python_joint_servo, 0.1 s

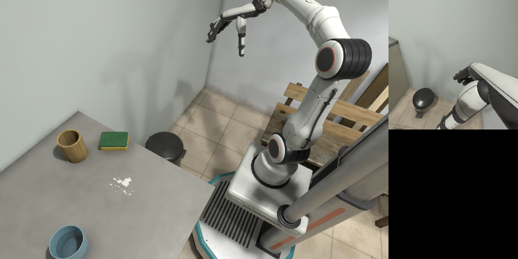R joints 51 0 95 10 83 -71, 473 -287 1089, -2 23 -97, 99 -12 -5, 136, tips 21 -16 175, 30 148 177, 6 149 178, -18 150 173, -40 147 146. Torso joints 396. Camera 208 624 1654, 21 -58 -78, -87 -48 12
arm.servo_j([0.892, -0.002, 1.655, 0.172, 1.450, -1.238])
arm.gripper.move(0.136)
arm.move_thumb(0.021, -0.016, 0.175)
arm.move_index(0.030, 0.148, 0.177)
arm.move_middle(0.006, 0.149, 0.178)
arm.move_ring(-0.018, 0.150, 0.173)
arm.move_little(-0.040, 0.147, 0.146)
torso.move(0.396)

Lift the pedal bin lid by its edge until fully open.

arm.servo_j([0.910, 0.027, 1.765, 0.258, 1.377, -1.200])
arm.move_thumb(0.021, -0.015, 0.175)
